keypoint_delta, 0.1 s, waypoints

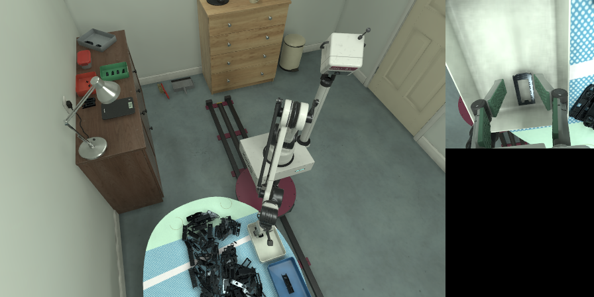R 208 1416 470, 0 100 0, -95 0 -30, 44. Base. Camera 2151, 0 81 59, 100 0 0

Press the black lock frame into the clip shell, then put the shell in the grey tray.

R490499519505500502495500498 B500500500
